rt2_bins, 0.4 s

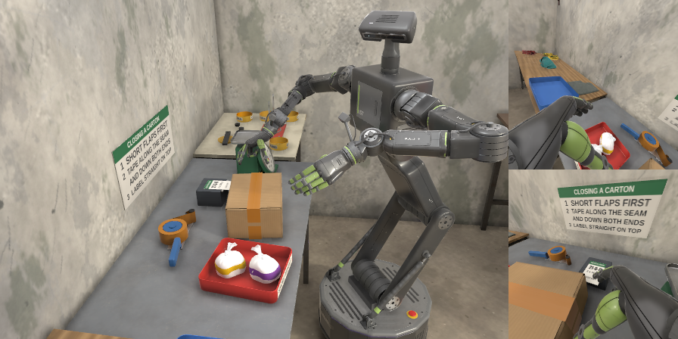R 484 -254 165, 25 56 -79, 91 -41 0, 96, tips 15 -12 123, 24 106 124, 6 107 126, -10 40 66, -21 39 60. L 500 303 364, 53 -59 -61, -78 -62 -9, 96, tips 15 13 123, 22 -106 124, 4 -106 125, -13 -107 122, -28 -105 102. Base. Camera 955 1336 959, -25 -86 -45, -95 31 -5

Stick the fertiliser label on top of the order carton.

0 129 132 78 128 129 128 0 128 128 128 128 128 128 128 128 128 128 128 128 128 128 128 128 128 128 128 128 128 0 128 128 128 128 128 128 128 128 128 128 128 128 128 128 128 128 128 128
